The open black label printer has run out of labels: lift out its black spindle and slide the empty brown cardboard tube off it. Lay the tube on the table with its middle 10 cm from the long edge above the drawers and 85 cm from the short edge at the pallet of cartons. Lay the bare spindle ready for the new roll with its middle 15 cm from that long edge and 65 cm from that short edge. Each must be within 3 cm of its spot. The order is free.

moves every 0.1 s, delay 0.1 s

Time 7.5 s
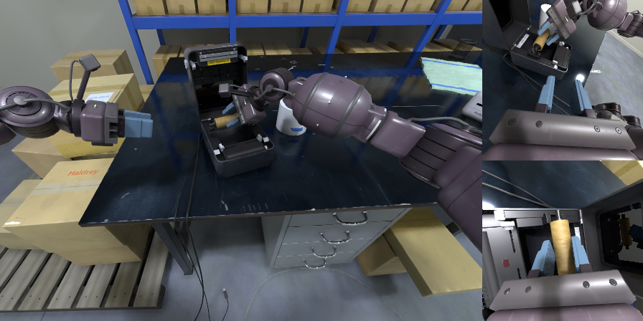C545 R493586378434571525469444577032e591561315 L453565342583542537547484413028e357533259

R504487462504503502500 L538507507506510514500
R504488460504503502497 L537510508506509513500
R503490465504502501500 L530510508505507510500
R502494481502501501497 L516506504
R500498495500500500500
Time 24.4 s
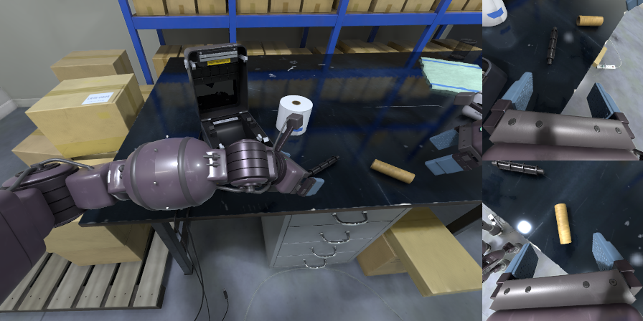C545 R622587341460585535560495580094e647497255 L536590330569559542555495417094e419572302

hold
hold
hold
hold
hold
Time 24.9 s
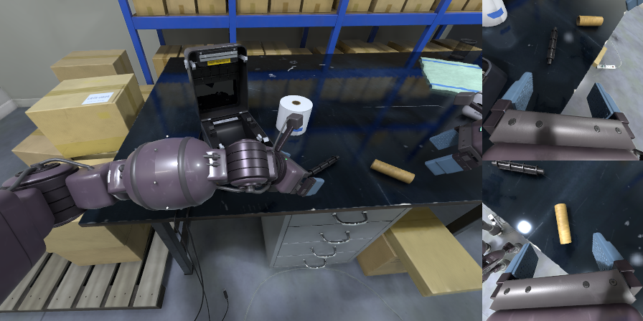C545 R622587341460585535560495580094e647497255 L536590330569559542555495417094e419572302

hold
hold
hold
hold
hold
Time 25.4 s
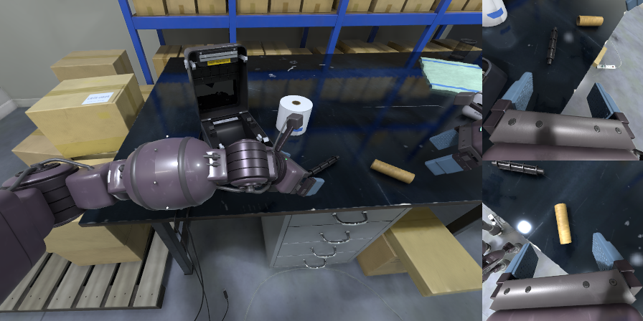C545 R622587341460585535560495580094e647497255 L536590330569559542555495417094e419572302

done
